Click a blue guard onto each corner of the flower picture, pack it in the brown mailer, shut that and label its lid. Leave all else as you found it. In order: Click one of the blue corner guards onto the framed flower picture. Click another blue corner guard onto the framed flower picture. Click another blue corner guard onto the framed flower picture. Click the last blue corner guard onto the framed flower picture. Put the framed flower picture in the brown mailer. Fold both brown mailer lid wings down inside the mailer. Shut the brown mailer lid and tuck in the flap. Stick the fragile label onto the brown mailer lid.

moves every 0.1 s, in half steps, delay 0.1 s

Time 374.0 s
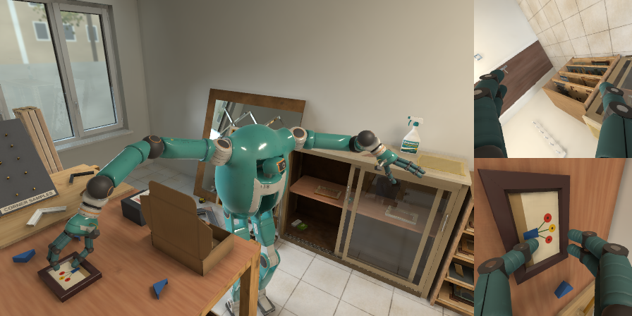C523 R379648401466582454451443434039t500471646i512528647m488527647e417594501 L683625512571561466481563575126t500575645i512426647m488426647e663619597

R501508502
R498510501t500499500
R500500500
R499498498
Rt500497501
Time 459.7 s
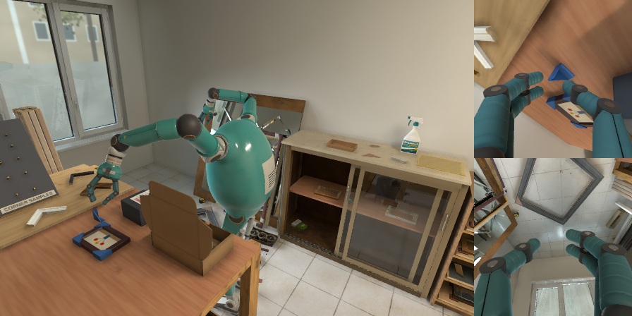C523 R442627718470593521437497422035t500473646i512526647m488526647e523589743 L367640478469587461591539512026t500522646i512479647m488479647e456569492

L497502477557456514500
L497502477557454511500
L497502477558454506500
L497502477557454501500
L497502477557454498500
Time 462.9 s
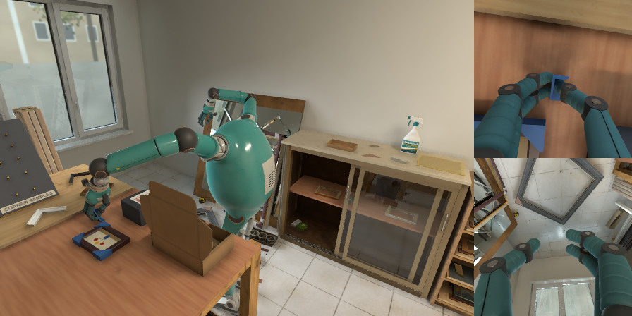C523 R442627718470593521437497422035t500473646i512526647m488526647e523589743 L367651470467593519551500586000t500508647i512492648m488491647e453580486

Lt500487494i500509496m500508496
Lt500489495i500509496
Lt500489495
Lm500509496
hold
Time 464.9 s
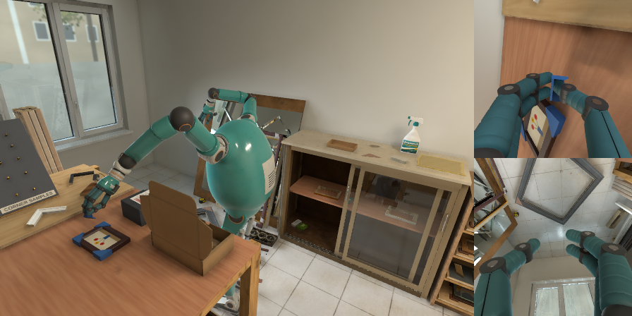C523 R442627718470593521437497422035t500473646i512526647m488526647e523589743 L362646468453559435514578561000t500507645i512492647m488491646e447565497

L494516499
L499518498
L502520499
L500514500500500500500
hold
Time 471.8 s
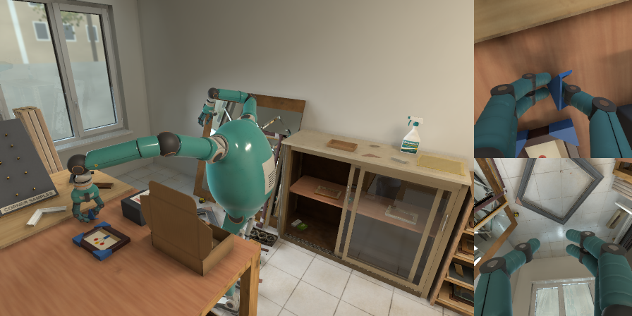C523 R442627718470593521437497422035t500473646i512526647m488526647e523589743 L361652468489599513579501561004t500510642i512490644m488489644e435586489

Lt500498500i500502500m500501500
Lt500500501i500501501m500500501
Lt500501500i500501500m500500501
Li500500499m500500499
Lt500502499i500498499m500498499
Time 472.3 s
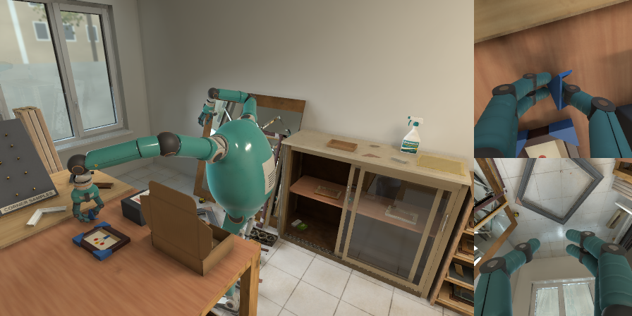C523 R442627718470593521437497422035t500473646i512526647m488526647e523589743 L361652468489599513579501561005t500510643i512490645m488488645e435586489

Lt500503500i500496500m500496500
Lt500505500i500495500m500495500
Lt500513502i500487501m500488501
Lt500514503i500487502m500488502
Li500489502m500490502
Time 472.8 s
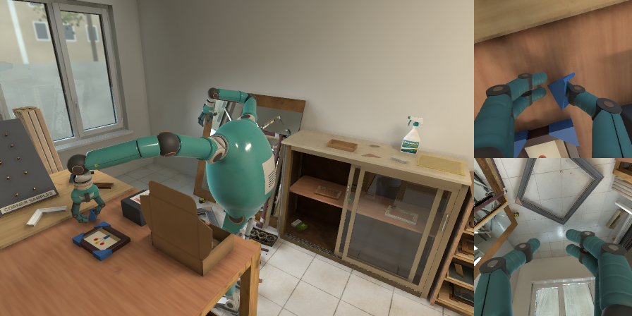C523 R442627718470593521437497422035t500473646i512526647m488526647e523589743 L361652468489599513579501561026t500522644i512479645m488479645e435586489

Lt500507501i500493501m500494501
Lm500497501
Lt500502500
hold
hold
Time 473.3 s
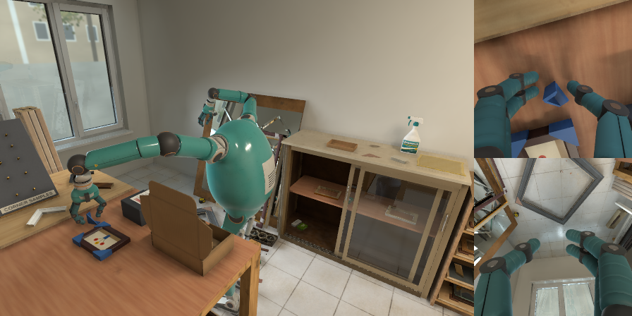C523 R442627718470593521437497422035t500473646i512526647m488526647e523589743 L361652468489599513579501561039t500528645i512472646m488472647e435586489

L500484500
L500468500
L500462500
L500466500
L499480498
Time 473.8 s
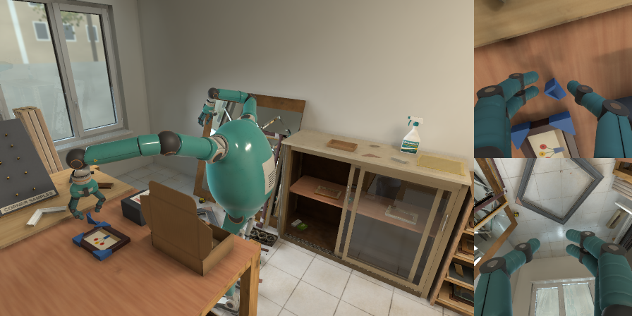C523 R442627718470593521437497422035t500473646i512526647m488526647e523589743 L361646468489599513579501561039t500528645i512472646m488472647e436585489

hold
L500500500
hold
L500498500501496502500t500497500i500504500m500505500
L505496496505476506500t500496500i500505500
L511494491509454511500m500505500
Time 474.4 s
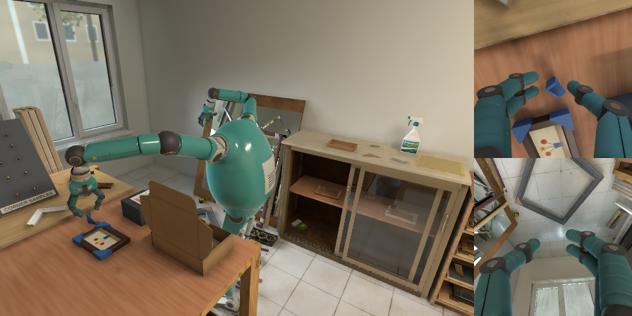C523 R442627718470593521437497422035t500473646i512526647m488526647e523589743 L361644468488598514577501564036t500527645i512474646m488474647e437583489

L516490488510442515500t500496500i500504500m500504500
L514490489510438515500t500498500i500501500e554458504
L513488490510438515500t500495499i500504499m500505499e559472497
L511490491510444515500t500499500i500501500m500502500e556484494
L508496494506466511500t500496499i500504499m500504499e535492496
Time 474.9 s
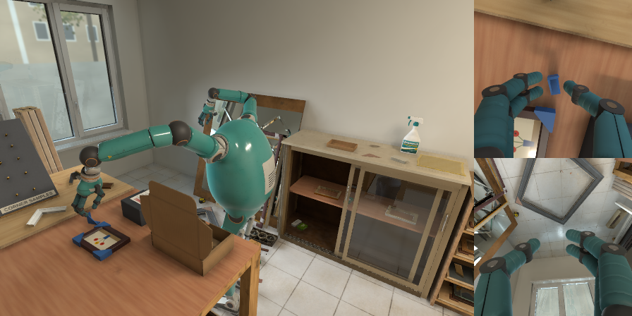C523 R442627718470593521437497422035t500473646i512526647m488526647e524589743 L363641465469594511538502592027t500523645i512478646m488479647e448575490

L503498498502488503500t500501501i500500501m500498500
Lm500498500
hold
L498504501
L498518501500502500500
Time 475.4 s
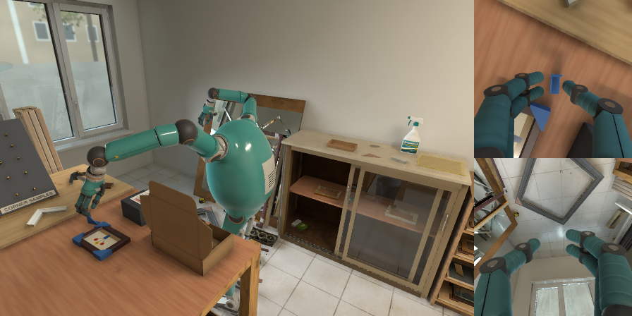C523 R442627718470593521437497422035t500473646i512526647m488526647e523589743 L364641464463593509524500597026t500522645i512479647m488479646e452574489

L500532500500504500500
L499534498
L499532498
L500530500
L501528502
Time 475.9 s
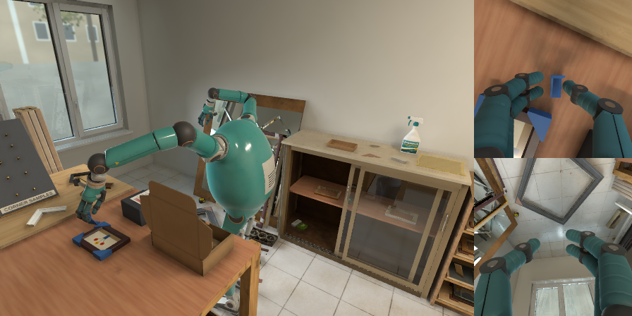C523 R442627718470593521437497422035t500473646i512526647m488526647e523589743 L364648464463593509525500597026t500522646i512479647m488479646e451576489

L500516500
L500506500
hold
hold
Lt500495500i500506500m500504500
hold
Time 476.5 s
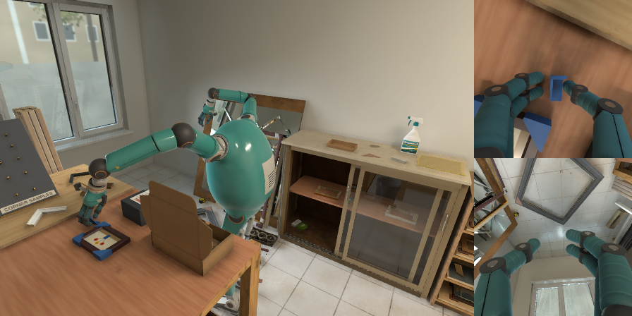C523 R442627718470593521437497422035t500473646i512526647m488526647e523589743 L364652464464593510525500597026t500522646i512479647m488479646e450577488

Lt500495500i500506500m500504500
Lt500495500i500506500m500504500
Lt500495500i500506500m500504500
Lt500495500i500506500m500504500
Lt500495500i500506499m500505500
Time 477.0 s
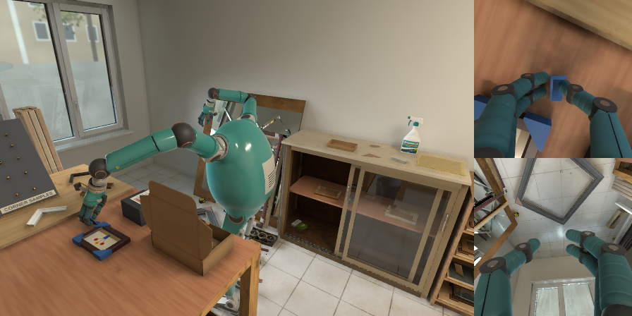C523 R442627718470593521437497422035t500473646i512526647m488526647e523589743 L364652464464593509525500597012t500515646i512487647m488484646e450577488

Lt500495500i500506499m500505500
Lt500495500i500506500m500505500
Lt500495500i500504500m500505500
Lt500500499i500499500m500505500
Lt500496498i500503498m500502499
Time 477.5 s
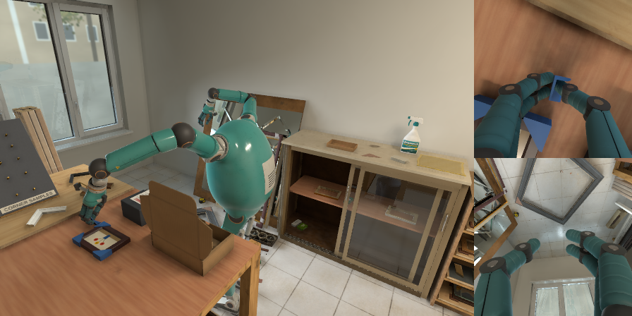C523 R442627718470593521437497422035t500473646i512526647m488526647e523589743 L364652464463593509525500597000t500509646i512494647m488490647e450577488

Lt500492496i500506497m500505498
Lt500488495i500510496m500506497
Li500509496m500506497
L500488500i500509496m500507497
L499470498
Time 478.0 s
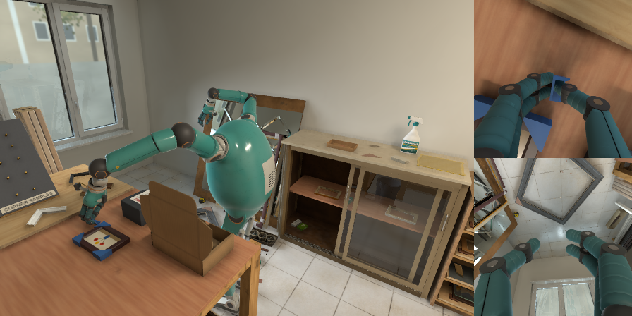C523 R442627718470593521437497422035t500473646i512526647m488526647e523589743 L364652464464593509525500597000t500508645i512494647m488491647e450577488

L497466500488498501500
L496478501467496506500
L495490504452494510500
L495496507447494511500
L495498507447494511500e487446551
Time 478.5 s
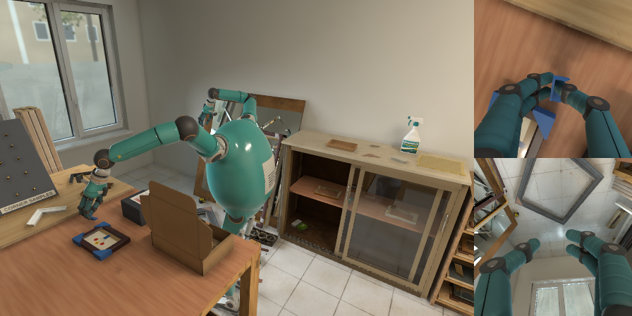C523 R442627718470593521437497422035t500473646i512526647m488526647e523589743 L363646464460591489522521595000t500508645i512494646m488491646e453569492

L495500504452494510500e472452555
L494500502456494509500
L494500502458494508500
L495504504461496508500e462492530
L494504505461496508500e485518487
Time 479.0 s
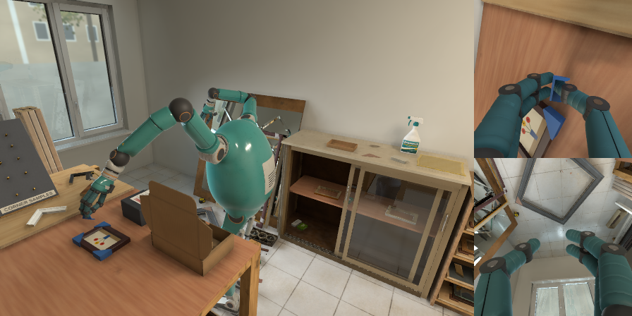C523 R442627718470593521437497422035t500473646i512526647m488526647e523589743 L361646466455572448515564576000t500508645i512494646m488491646e443557509

L494504502456496509500e488544456
L491506502452496510500
L490506503465496510500
L494514502484498505500
L498518501
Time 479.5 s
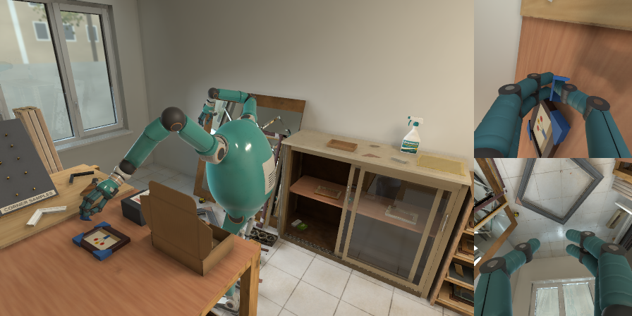C523 R442627718470593521437497422035t500473646i512526647m488526647e523589743 L359647466453548426507586551000t500508645i512494646m488491646e439566501

L500520500
L502514499
hold
hold
L500500500
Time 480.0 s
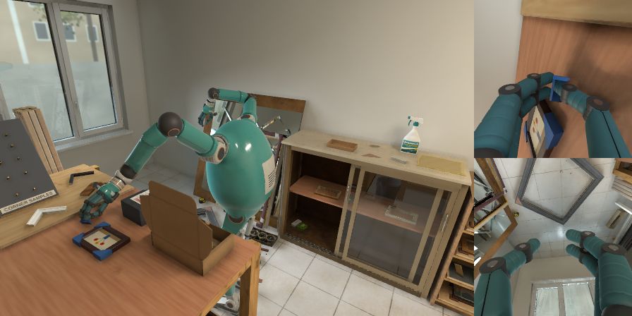C523 R442627718470593521437497422035t500473646i512526647m488526647e523589743 L359650466452546425506587549000t500508645i512494646m488491646e437570499

Lt500491496i500508497m500506497
Lt500496499i500503499m500503499
Lt500501500i500499500m500499500
Lt500502500i500498500m500498500
Lt500503500i500497500m500497500
Lt500504500i500496500m500496500
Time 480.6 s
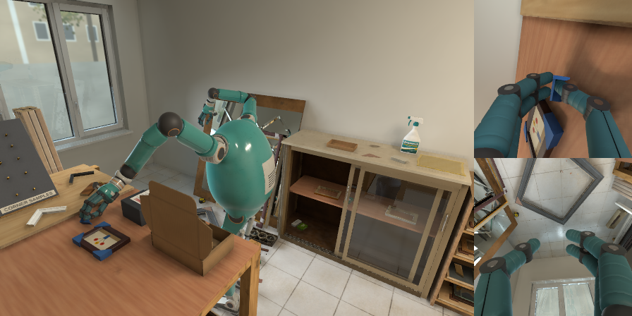C523 R442627718470593521437497422035t500473646i512526647m488526647e523589743 L359650466452546425506587549001t500510646i512492647m488490647e437570499

Lt500505500i500494500m500495500
Lm500497500
hold
Lt500502500
Lt500502500
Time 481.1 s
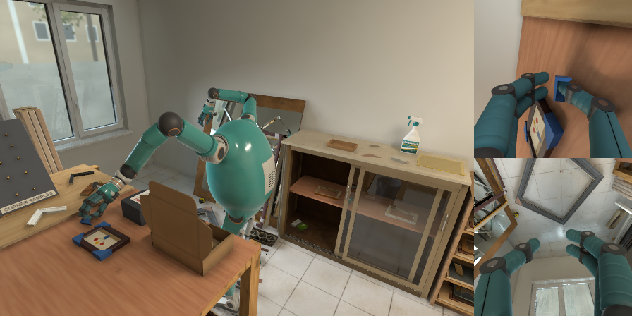C523 R442627718470593521437497422035t500473646i512526647m488526647e523589743 L359650466452546425506587549011t500514646i512486647m488486647e437570499

hold
Lt500502500
Lt500502500
hold
Lt500502500
L503502508
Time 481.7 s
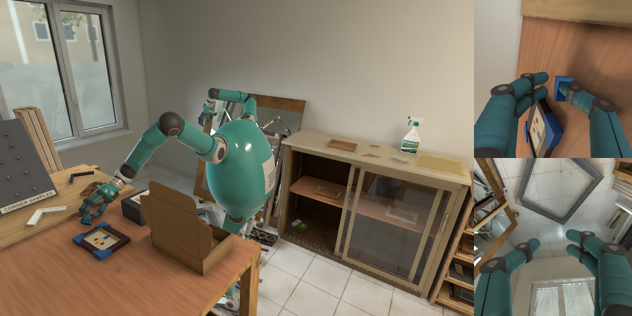C523 R442627718470593521437497422035t500473646i512526647m488526647e523589743 L359650466452546425506587550012t500515645i512486647m488486647e437569499

L511502517t500502500
L514502522
L514504522
L513504523
L513502523t500502501
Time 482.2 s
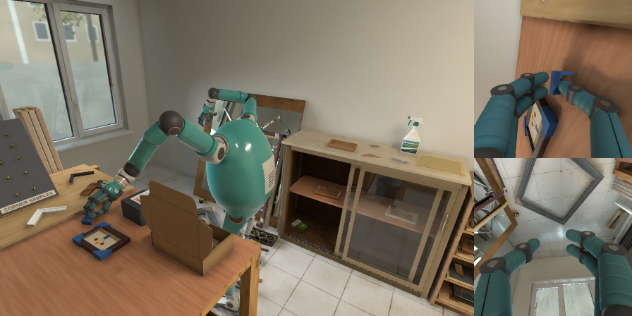C523 R442627718470593521437497422035t500473646i512526647m488526647e523589743 L362650470452546425506587550013t500516645i512486647m488486647e438568500

L510486520
L510468515e519482505
L507452512t500499500e532478502
L506450511e536480500
L504466505e523488500
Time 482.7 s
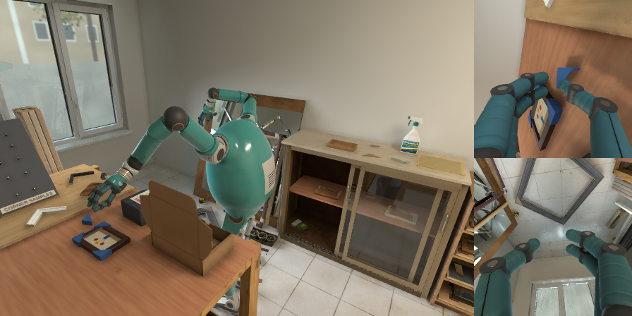C523 R442627718470593521437497422035t500473646i512526647m488526647e523589743 L365643475452546425506587550014t500517646i512486647m488486647e442565501

L500484500
hold
L500502500
L497500500502500499500t500502500i500498500m500498500
L462502504512506486500t500510500i500489500m500489500
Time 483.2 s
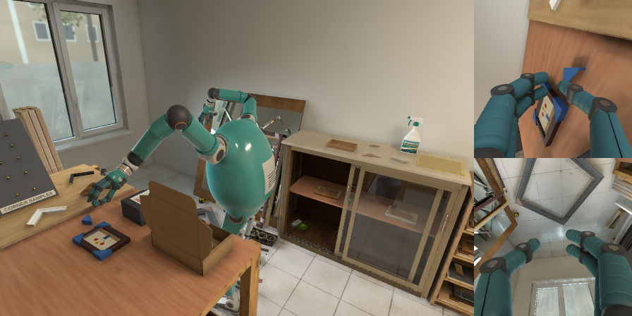C523 R442627718470593521437497422035t500473646i512526647m488526647e523589743 L365640475453547425506586550014t500516646i512486647m488485647e445563501

L419504510525512470500t500512500i500487500m500488500
L406508510535520460500
L418508509541524458500m500494500
L446506502543528458500
L475508494546532459500
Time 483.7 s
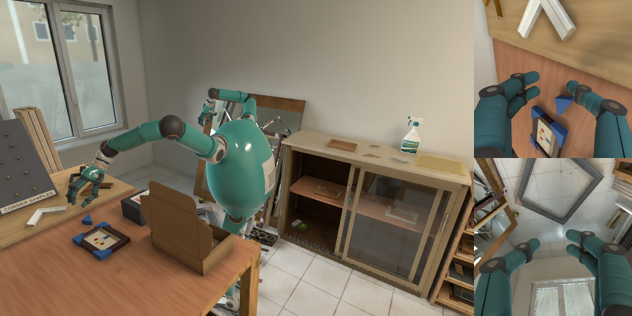C523 R442627718470593521437497422035t500473646i512526647m488526647e523589743 L346641477462577449538564567037t500528646i512473647m488474647e439572496

L505508483549536462500
L530508474551538465500
L553506461554538468500
L572504449553538471500
L559502459539530482500
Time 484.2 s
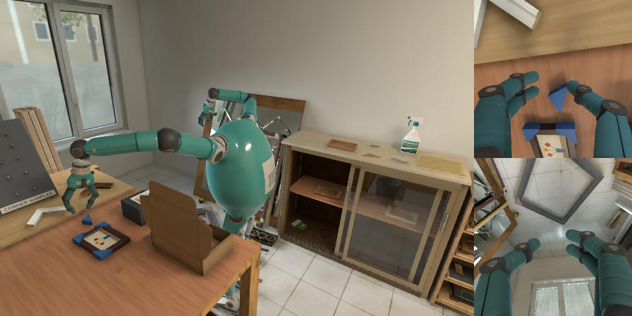C523 R442627718470593521437497422035t500473646i512526647m488526647e523589743 L356644469486599505576508564038t500528646i512473647m488473647e434585490

L528500481519516492500
hold
hold
L500502500t500498500i500502500m500501500
L500518497498500501500t500497499i500502499
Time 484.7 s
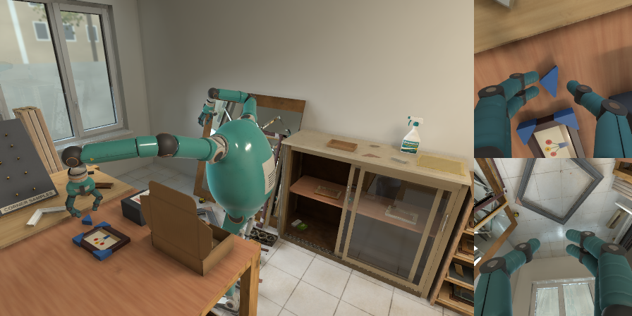C523 R442627718470593521437497422035t500473646i512526647m488526647e523589743 L359644467490598514581500559038t500528646i512473647m488473647e433588490

L502532496498502501500t500494498i500505499m500504499
L503534498500502500500t500498500i500502500m500501500
L502528499t500495499i500504499m500504499
L502518499t500500501i500501500m500501500
Lt500501500i500500501
